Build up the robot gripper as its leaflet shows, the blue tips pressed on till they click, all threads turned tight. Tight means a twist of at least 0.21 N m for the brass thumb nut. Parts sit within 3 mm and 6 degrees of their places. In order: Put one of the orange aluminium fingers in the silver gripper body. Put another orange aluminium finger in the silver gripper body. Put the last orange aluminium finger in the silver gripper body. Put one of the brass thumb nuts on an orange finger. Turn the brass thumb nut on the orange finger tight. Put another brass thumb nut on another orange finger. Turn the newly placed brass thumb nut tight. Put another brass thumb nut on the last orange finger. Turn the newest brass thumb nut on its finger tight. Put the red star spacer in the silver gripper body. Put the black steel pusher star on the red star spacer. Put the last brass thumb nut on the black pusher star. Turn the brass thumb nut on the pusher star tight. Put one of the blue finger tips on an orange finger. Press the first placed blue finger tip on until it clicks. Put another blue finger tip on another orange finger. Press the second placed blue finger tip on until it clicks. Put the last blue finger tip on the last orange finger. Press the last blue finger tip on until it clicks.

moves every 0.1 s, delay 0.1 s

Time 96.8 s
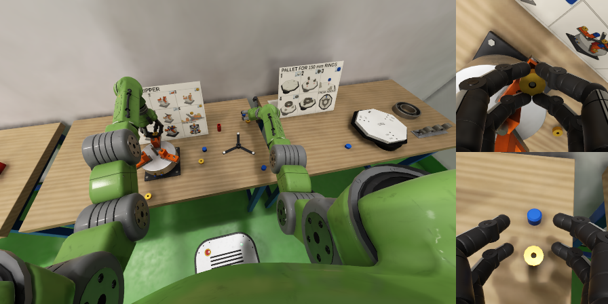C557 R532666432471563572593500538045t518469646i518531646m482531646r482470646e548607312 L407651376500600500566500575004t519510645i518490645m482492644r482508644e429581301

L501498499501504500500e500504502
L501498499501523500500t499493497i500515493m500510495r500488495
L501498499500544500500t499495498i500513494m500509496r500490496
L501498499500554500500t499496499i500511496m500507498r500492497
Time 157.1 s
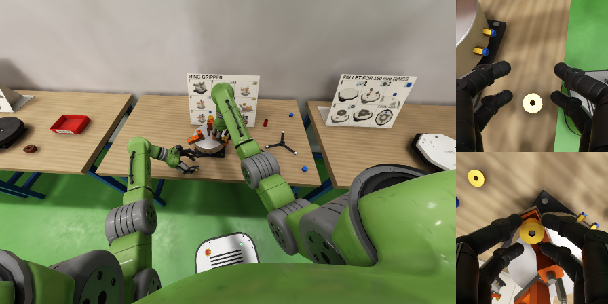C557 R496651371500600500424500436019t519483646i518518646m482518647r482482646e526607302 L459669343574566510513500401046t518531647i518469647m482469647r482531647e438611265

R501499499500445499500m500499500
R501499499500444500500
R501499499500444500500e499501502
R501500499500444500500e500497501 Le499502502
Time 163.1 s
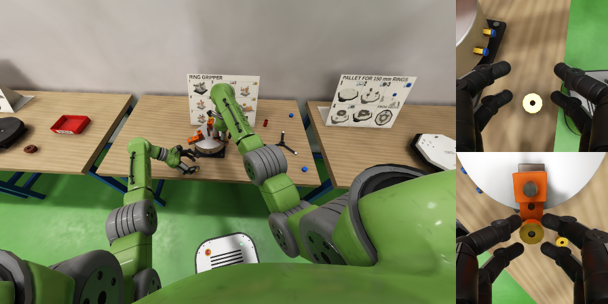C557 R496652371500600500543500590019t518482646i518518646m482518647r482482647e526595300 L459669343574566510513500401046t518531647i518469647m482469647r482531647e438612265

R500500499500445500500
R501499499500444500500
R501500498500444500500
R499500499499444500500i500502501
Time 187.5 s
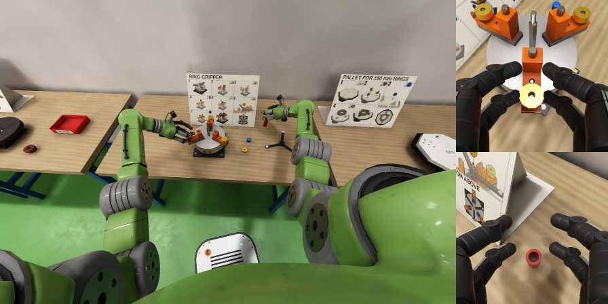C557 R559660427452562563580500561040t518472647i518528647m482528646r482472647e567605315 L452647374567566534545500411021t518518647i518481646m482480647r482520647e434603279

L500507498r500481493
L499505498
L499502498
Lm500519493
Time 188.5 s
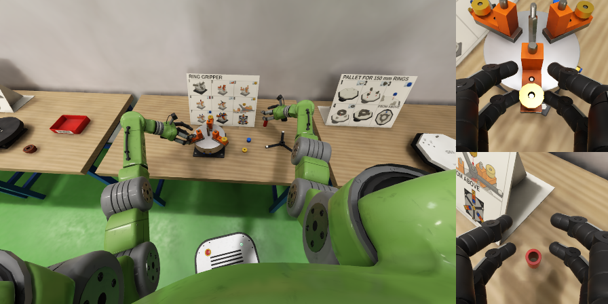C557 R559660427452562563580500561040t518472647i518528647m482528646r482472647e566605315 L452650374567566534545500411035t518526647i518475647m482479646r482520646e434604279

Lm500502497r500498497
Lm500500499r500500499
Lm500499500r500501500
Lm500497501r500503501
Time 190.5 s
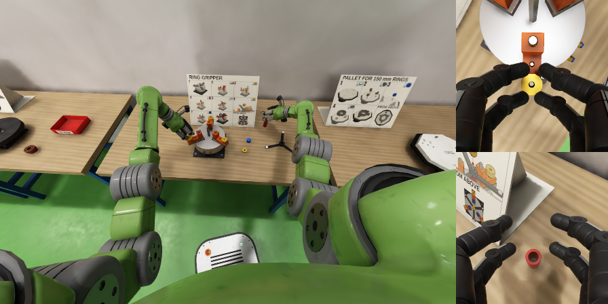C557 R559661427452562563580500561040t518472647i518528647m482528646r482472647e567603316 L451646373534593517545500411008t518514645i518490644m482489644r482511644e441596286

L500498499492500516500
L500499499493500515500
L500499499494500513500
L500499498495500510500
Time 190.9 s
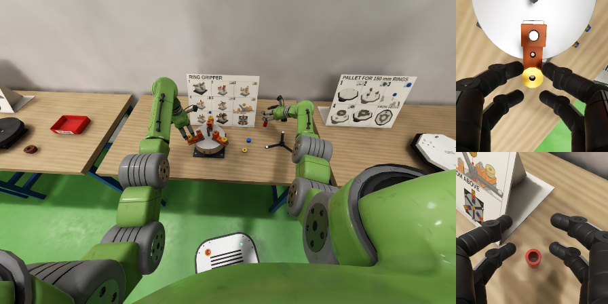C557 R559661427452562563580500561040t518472647i518528647m482528646r482472647e567603316 L450646373509599505545500411018t518517647i518483647m482483647r482517647e447592292

L500498498496500508500
hold
hold
hold
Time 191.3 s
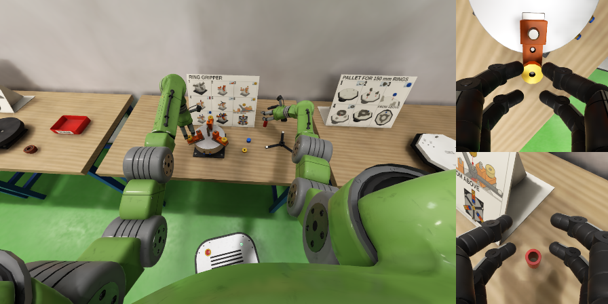C557 R559661427452562563580500561040t518472647i518528647m482528646r482472647e566603316 L450646373500600500545500411018t518517647i518483647m482483647r482517647e450589295

hold
hold
L499500498500496500500
L499500498500478500500
L499499498500459500500
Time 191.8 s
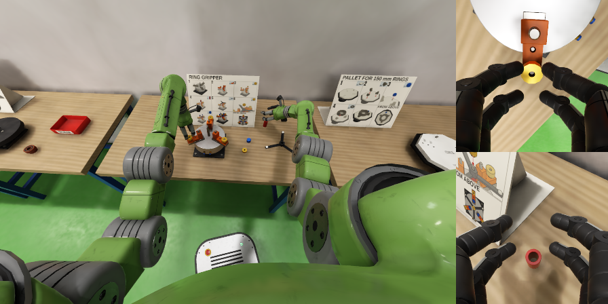C557 R559661427452562563580500561040t518472647i518528647m482528646r482472647e567603316 L450646373500600500551500414018t518517647i518483647m482483647r482517647e450589295

L499499498500449500500
L499499498501447500500
Re500504501 L499499499501447500500
L500500498500448499500
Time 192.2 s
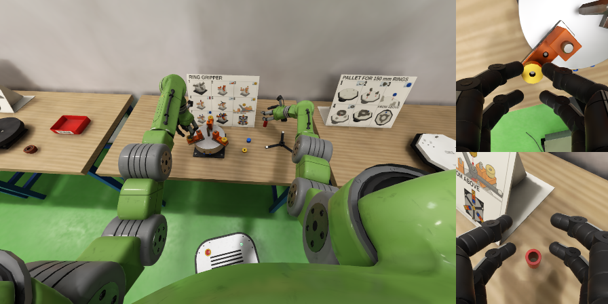C557 R559661427452562563580500561040t518472647i518528647m482528646r482472647e567603316 L450646373500600500596500472018t518517647i518483647m482483647r482517647e450585295

L500499498500448499500
L499500498500451500500
L499507498500469500500
L499513499500488500500t500497500i500503500m500503500r500497500
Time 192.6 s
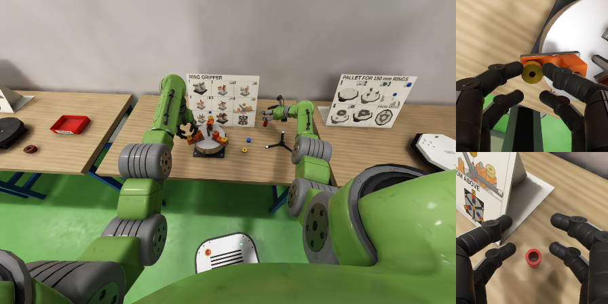C557 R559661427452562563580500561040t518472647i518528647m482528646r482472647e567604315 L450646373500600500591500542018t518517647i518483647m482483647r482517647e450585295

L499516498t500494500i500505500m500505500r500495500
L499514499i500505500m500505500r500495500
L500508498t500492497i500512496m500511496r500488496
L499502498t500485492i500523489m500522489r500477489
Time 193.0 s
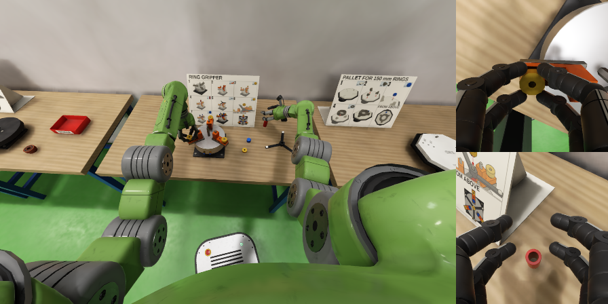C557 R559661427452562563580500561040t518472647i518528647m482528646r482472647e567604315 L450653373500600500588500547008t518512647i518488647m482487647r482513647e450587295

Lt501500500i500499500m500500501r500501500
Lt500503502
L499498498500504500500i500496502m500496502r500504502
Re500498502 L499499499500523500500t500502501i500497501m500497501e500509502
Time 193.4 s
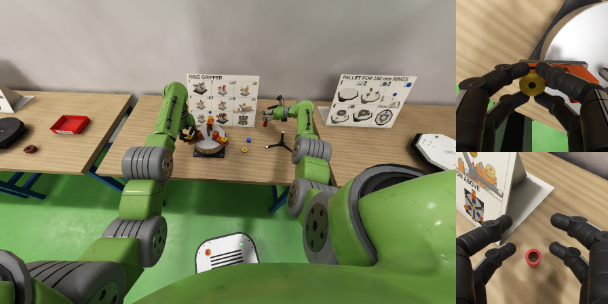C557 R559661427452562563580500561040t518472647i518528647m482528646r482472647e566604315 L450653373500600500589500546005t519510646i518490646m482490646r482511646e450588295

L500500499500543500500i500498501
L500500498500553500500i500500501
L499499498500554500500i500501500m500501500
L499499498500555500500t500499500r500499500
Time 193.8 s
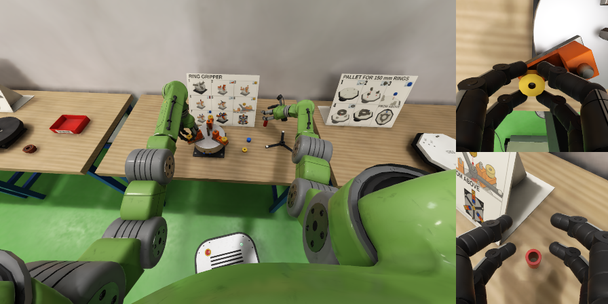C557 R559660427452562563580500561040t518472647i518528647m482528646r482472647e567603315 L450652373500600500599500485009t519512647i518487647m482487647r482513647e450591295

L499499498500555500500i500501499m500501499r500499499
L499499498500554500500
L500500498500555500500
L499499498500555500500t499500499r500499500
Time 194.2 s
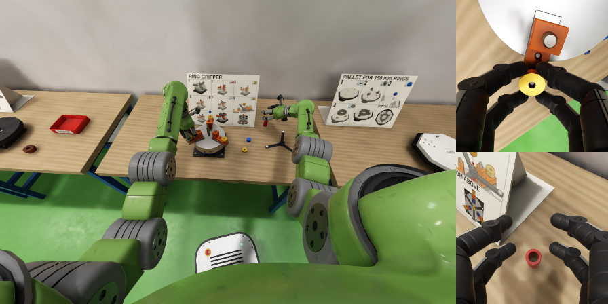C557 R559660427452562563580500561040t518472647i518528647m482528646r482472647e566603315 L450652373500600500557500418008t519512647i518488647m482488646r482512647e450594295

L499499498500555500500
L499499499500554500500
L499500498500554500500i500502500
L499499498500555500500i500501500
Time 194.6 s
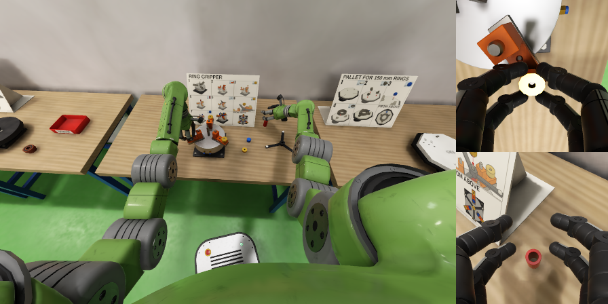C557 R559660427452562563580500561040t518472647i518528647m482528646r482472647e566603315 L450652373500600500478500402008t518512646i518488647m482488646r482512647e450598295

L499499498500555500500m500500501
L500499499500555500500t500500501
L500500499500555500500m500501500
L499499499500555500500
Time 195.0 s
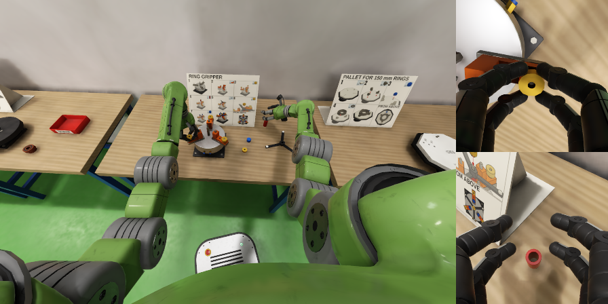C557 R559660427452562563580500561040t518472647i518528647m482528646r482472647e567603315 L450652373500600500419500441008t518512646i518488647m482488647r482512647e450601296

L499499498500555500500t500499500
L499499498500554500500
L499499498500554500500
L500499498500555500500
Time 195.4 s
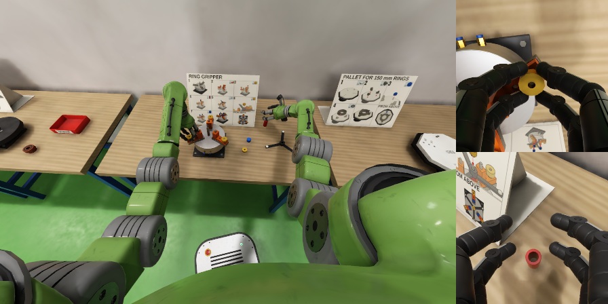C557 R559660427452562563580500561040t518472647i518528647m482528646r482472647e567603315 L450652373500600500402500518008t518511647i518488647m482489647r482512647e450603296

L499499498501555500500i500501499
L499499498501555500500t500500499
L499499498500555501500
L499499498500555501500
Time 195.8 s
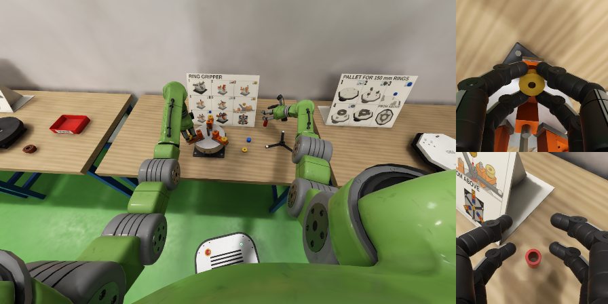C557 R559660427452562563580500561040t518472647i518528647m482528646r482472647e566603315 L450652373500600500455500589007t519511647i518488646m482489647r482512647e450606297

L499499498500554500500i500502500
L499499498500554500500
L499499498500551500500t500503500i500498500m500496500r500502499
L499499498500532500500t500507500i500494500m500492500r500506499
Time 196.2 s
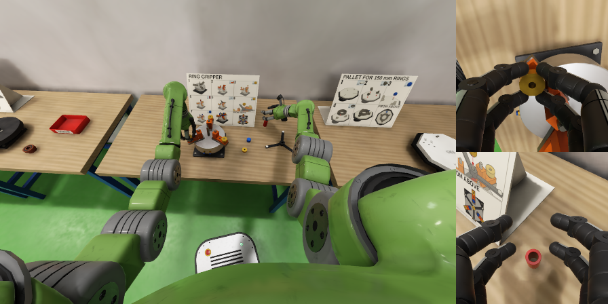C557 R559660427452562563580500561040t518472647i518528647m482528646r482472647e566603315 L450652373500600500534500594007t519512646i518489647m482489647r482512647e450608297

L500499499501512500500t500508500i500494500m500492500r500506499
Lt500504500m500496500r500506500
L501499498500498500500t500500501m500499500
L501497498500491500500t500499500m500501500r500506501
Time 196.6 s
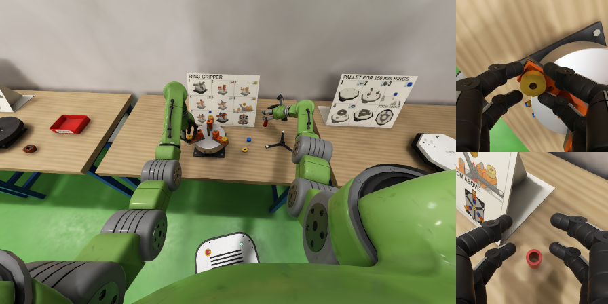C557 R559660427452562563580500561040t518472647i518528647m482528646r482472647e567603316 L450652373500600501552500586020t519519646i518483647m482481647r482515645e450609298

L500495499500482500500t500499500
L500496499500465500500
L500497499500451500500
L500499498500445499500r500503501
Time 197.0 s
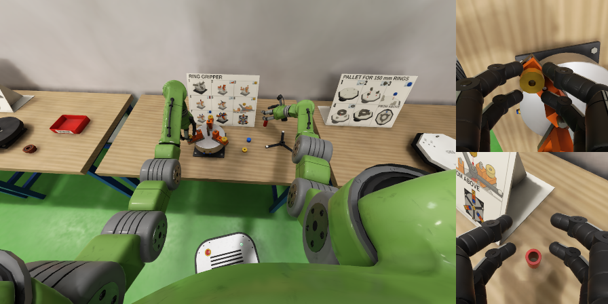C557 R559660427452562563580500561040t518472647i518528647m482528646r482472647e567603316 L450650373500600500516500599019t519518646i518483647m482482647r482520646e450608297

L499499498500444499500r500499501
L498499498500444500500r500497500
L499499498500444500500
L500499498500444500500
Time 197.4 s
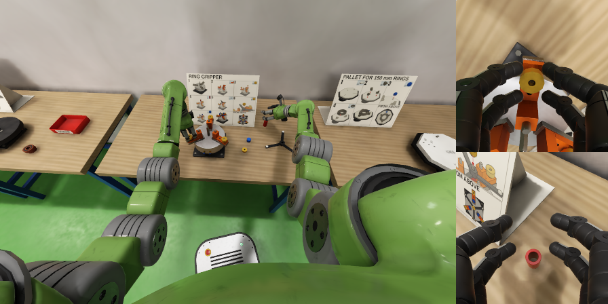C557 R559660427452562563580500561040t518472647i518528647m482528646r482472647e567603315 L450650373500600500446500584019t519518646i518483647m482482647r482520647e450604297

L499499498500444500500
L499499499500444500500r500499500
L499499499500444499500
L500500499500444499500
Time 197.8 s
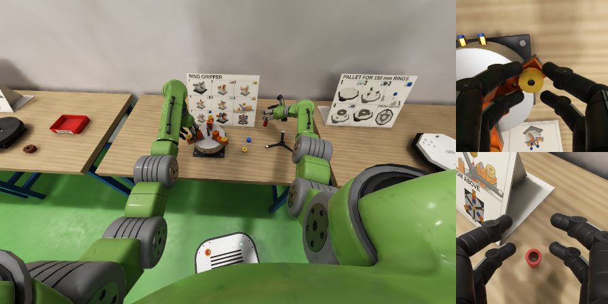C557 R559660427452562563580500561040t518472647i518528647m482528646r482472647e567603316 L450650373500600500400500505019t519518646i518483647m482484646r482518647e450600296

L500500499500445500500
L500499499500445500500
L499499498500444500500
L499499498500444500500
